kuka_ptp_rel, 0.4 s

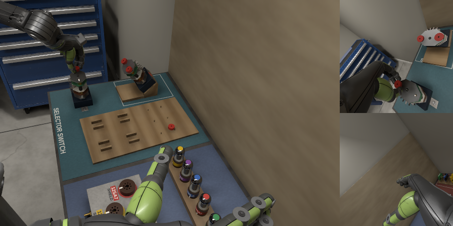R joints 43 69 0 141 -137 80 -49, 448 -292 436, 82 55 -14, 57 -82 6, 96, tips 15 -12 123, 21 106 124, 4 106 125, -13 107 122, -28 104 102. L joints 110 87 -109 134 55 -97 100, 363 410 127, 0 0 -100, -57 -82 0, 14, tips 16 -33 124, 23 -62 125, 6 -62 125, -10 -43 56, -22 -42 50. Torso joints 422. Base. Camera 328 -418 684, 32 65 -69, 92 -37 9

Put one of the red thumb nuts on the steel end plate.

R: PTP_REL {A1 -0.49, A2 0.04, A3 0.28, A4 0.07, A5 -0.11, A6 -0.18, A7 0.04}
L: PTP_REL {A1 3.67, A2 15.03, A3 -0.03, A4 -3.12, A5 10.73, A6 27.01, A7 -54.33}
L: GRIP(0.0)
L: SET_thumb({thumb_x -0.7, thumb_y 1.9, thumb_z 1.4})
L: SET_middle({middle_x 0.1, middle_y -1.3, middle_z 0.8})
SET_torso({t1 0.9})
